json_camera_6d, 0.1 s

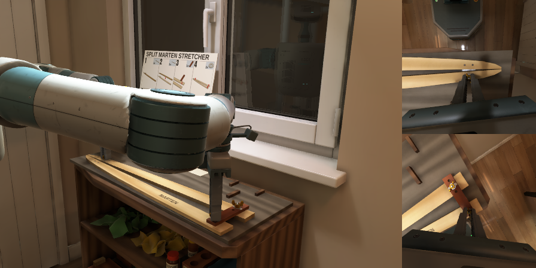R 35 194 850, -1 97 26, 10 26 -96, 12. L -354 81 1296, -1 97 25, -79 -17 59, 12. Base. Camera 453, 1 -97 -25
{"right": {"position": [0.035, 0.194, 0.850], "rotation": [0.994, -0.016, 0.104, 0.104, 0.258, -0.960], "gripper": 0.012}, "left": {"position": [-0.354, 0.081, 1.296], "rotation": [-0.612, 0.193, -0.767, -0.790, -0.167, 0.589], "gripper": 0.012}, "base": [0.000, 0.000, 0.000]}

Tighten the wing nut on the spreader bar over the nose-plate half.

{"right": {"position": [0.035, 0.194, 0.850], "rotation": [0.952, 0.089, -0.292, -0.305, 0.241, -0.921], "gripper": 0.000}, "left": {"position": [-0.354, 0.080, 1.296], "rotation": [-0.611, 0.193, -0.768, -0.791, -0.168, 0.588], "gripper": 0.000}, "base": [0.000, 0.000, 0.000]}
